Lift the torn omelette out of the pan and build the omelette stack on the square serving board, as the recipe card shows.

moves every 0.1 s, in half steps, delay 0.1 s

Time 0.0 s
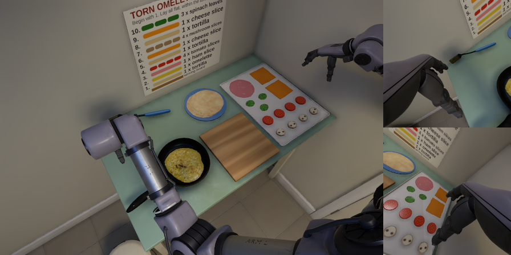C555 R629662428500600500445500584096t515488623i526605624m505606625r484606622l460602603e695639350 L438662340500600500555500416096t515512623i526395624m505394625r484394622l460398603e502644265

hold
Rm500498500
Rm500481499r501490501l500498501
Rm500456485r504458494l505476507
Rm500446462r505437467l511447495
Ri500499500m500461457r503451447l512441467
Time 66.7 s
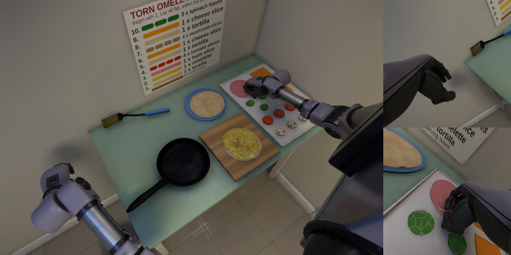C555 R576722451497600505445494583000t516536608i521553610m505543574r489540566l473538559e624656357 L400682320481595526545532416032t515477625i523430625m505430626r487430622l467429609e486652245

Rt500504500i500498500
Rt500505499i500500499
Rt500502498i500497498
Rt501504497i500494497m500500498r500501498l500500499
Rt501506497i499491496m500500497r500500497l500500497
Rt501507497m500500497r500500497
R498494501m500500497r500500497l500500498
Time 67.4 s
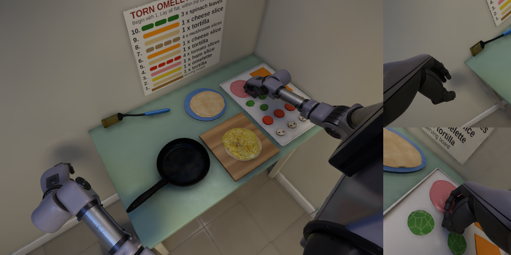C555 R577722451497600505445494583000t516537608i521551609m505543572r489540564l473538558e624656357 L400682320481595526545532416032t515477625i523430625m505430626r487430622l467429609e486652245

R495476504500502500500m500500497r500500497l500500498
R492454512503502503500m500500497r500500497l500500498
R487432521509500507500m500500497r500500497l500500498
R484416524513500510500m500500497r500501497l500501498
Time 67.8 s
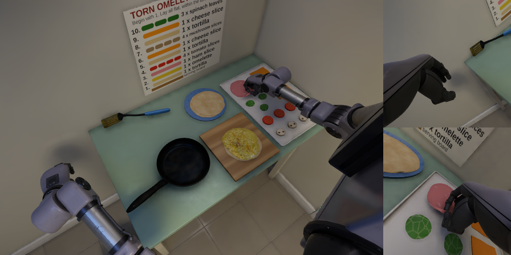C555 R575715453496600507446492584000t515537609i521551610m505544568r489540560l473538555e627655358 L400682320481595526545532416032t515477625i523430625m505430626r487430622l467429609e486652245

R484404524515500511500m500500497l500501498
R490402522515500511500m500500497r500501498l500501498
R495408515513500510500m500501498r500501499l500501498
R499424509509500507500m500501498r500501499
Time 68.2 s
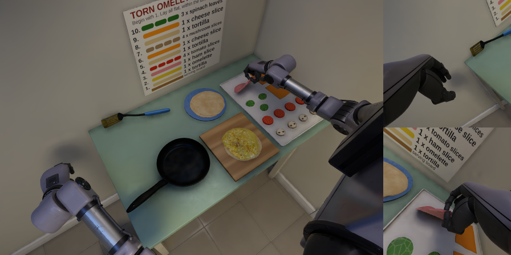C555 R572698457489598516447480583000t515537609i521551610m505544565r488541557l473539552e632653359 L400682320481595526545532416032t515477625i523430625m505430626r487430622l467429609e486652245

R501444506506500504500r500501499l500501499
R502464504r500501499
hold
R500496500
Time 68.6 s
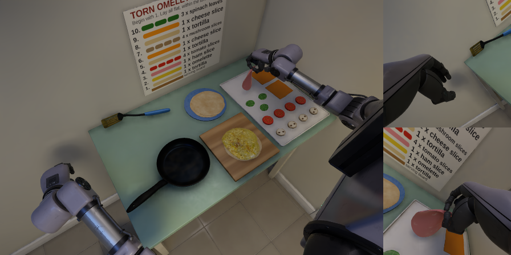C555 R572685459486597521448475582000t515537609i521551610m505545563r488542556l472540551e637650362 L400682320481595526545532416032t515477625i523430625m505430626r487430622l467429609e486652245

hold
hold
hold
hold
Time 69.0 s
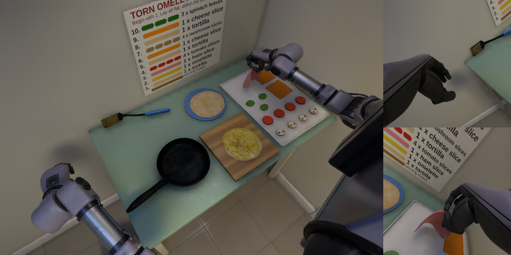C555 R572684459486597521448475582000t515537609i521551610m505545563r488543556l472540551e637650362 L400682320481595526545532416032t515477625i523430625m505430626r487430622l467429609e486652245

R501500502
hold
hold
hold
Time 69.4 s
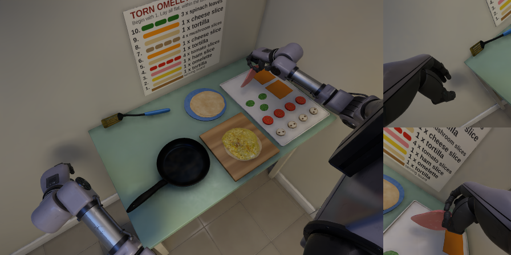C555 R572684459486597521448475581000t515537609i521551610m505545563r488543556l472540551e637650362 L400682320481595526545532416032t515477625i523430625m505430626r487430622l467429609e486652245

hold
R492500482501492502500
R485500461501486502500
R477500440498480501500
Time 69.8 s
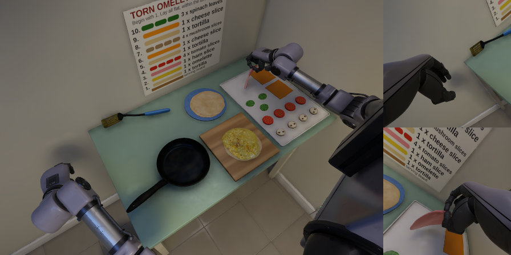C555 R572684458485597521446474580000t515537609i521551610m505545563r488543556l472540551e638650361 L400682320481595526545532416032t515477625i523430625m505430626r487430622l467429609e486652245

R471500426498474501500
R465500413498470501500
R460500402496466502500
R457500399496464502500
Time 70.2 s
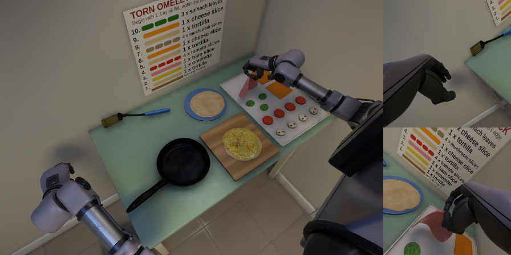C555 R566684442482597518433474570000t515537609i521551610m505545563r488543556l472540551e643651355 L400682320481595526545532416032t515477625i523430625m505430626r487430622l467429609e486652245

R457498394496462502500
R457498394494462502500
R457498394494464502500
R455500395496464502500
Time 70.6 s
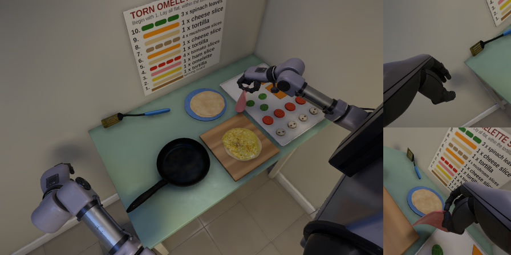C555 R557684421477597511417475550000t515537609i521550610m505545563r488543556l472540551e645654348 L400682320481595526545532416032t515477625i523430625m505430626r487430622l467429609e486652245

R456500397496462502500
R456500397494462502500
R457498399496464502500
R458498401496464500500
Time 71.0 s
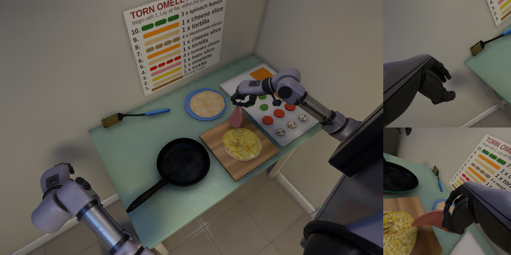C555 R547684398475597502407475527000t515537609i521550610m505545563r488543556l472540551e640659337 L400682320481595526545532416032t515477625i523430625m505430626r487430622l467429609e486652245

R458498401496464500500
R463498414496470502500
R469500426496474502500
R477500447496482502500
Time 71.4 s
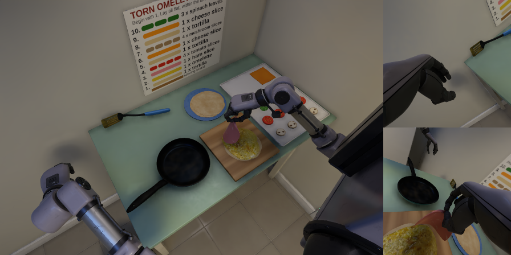C555 R538684376475597494403475503000t515537609i521550610m505545563r488543556l472540551e624665322 L400682320481595526545532416032t515477625i523430625m505430626r487430622l467429609e486652245

R484500461498488501500
R488502472
R493508479497496499500
R503522492
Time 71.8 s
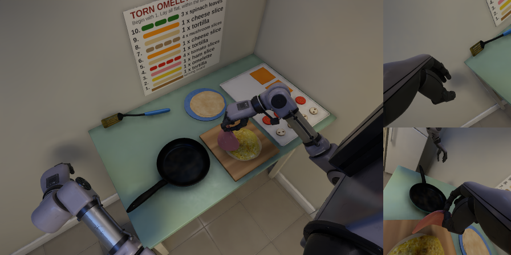C555 R535684369475596491403474496000t515537609i521550610m505545563r488543556l472540551e619666316 L400682320481595526545532416032t515477625i523430625m505430626r487430622l467429609e486652245

R516536502498500501500
R536536513498500505500
R552530519498500510500
R560526524496500510500
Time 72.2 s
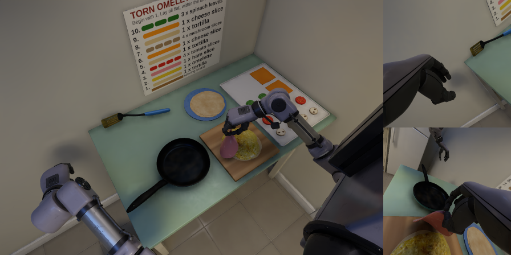C555 R538690368474596490404473495000t515537609i521550610m505545563r488543556l472540551e626665318 L399682320481595526545532416032t515477625i523430625m505430626r487430622l467429609e486652245

R560528524496500510500
R555532522497500512500
R554540520495500513500
R554544520495502513500
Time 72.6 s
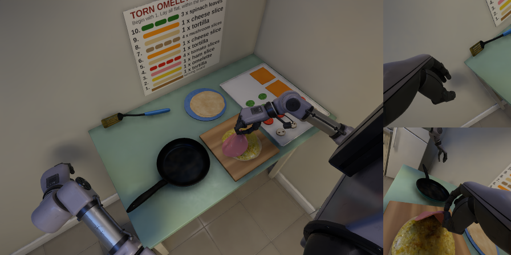C555 R550696373466593487406466496000t515537609i521550610m505545563r488543556l472540551e649657329 L400682320482595526545532416032t515477625i523430625m505430626r487430622l467429609e486652245

R550546520495502513500
R545550518495500513500
R542550517494500511500
R531540513496500510500
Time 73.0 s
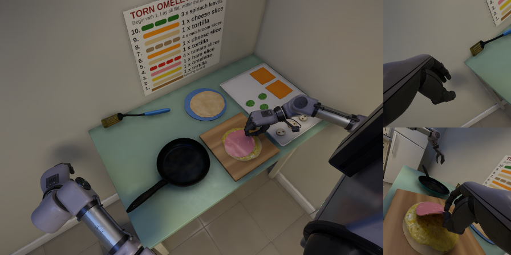C555 R562707378456588483410456498000t515537609i521550610m505545563r488543556l472540551e661648339 L400682320481595526545532416032t515477625i523430625m505430626r487430622l467429609e486652245

R522528510497500508500
R511516506
hold
hold
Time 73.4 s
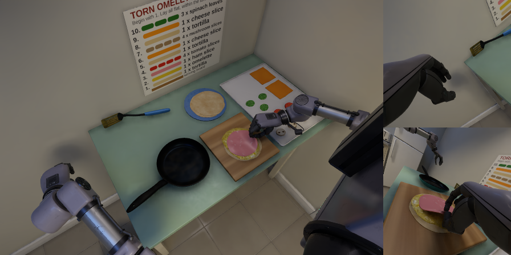C555 R566712379452586482413451499000t515537609i521550610m505545563r488543556l472540551e661647341 L400682320481595526545532416032t515477625i523430625m505430626r487430622l467429609e486652245

hold
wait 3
R499500498
hold
hold
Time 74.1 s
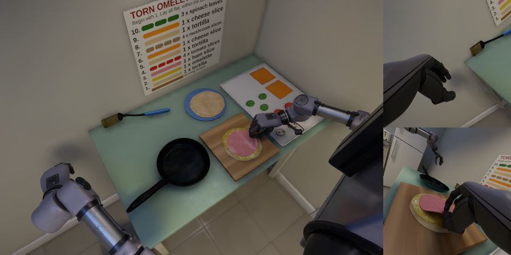C555 R566712379453586482412452499000t515537609i521550610m505545563r488543556l472540551e661647340 L400682320481595526545532416032t515477625i523430625m505430626r487430622l467429609e486652245

hold
Rt501506497i499495496m500500501r500500501l500500501
Rt501500498i500502498m500499505r500499504l500499504
Rt501494500i501511500m500500506r500497507l501498507
Rt500492500i501513500m500499508r500499506l500500505
Rt500493501i501510501m500500507r500499506l500499504
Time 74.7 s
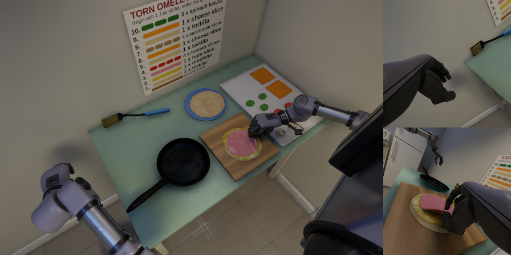C555 R566712379453586482412452499001t516534608i522557609m505544568r489540561l473538556e661647340 L400682320481595526545532416032t515477625i523430625m505430626r487430622l467429609e486652245

Rl500499503
hold
Rr500500501
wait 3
R523490508503500497500t500498500i500502500
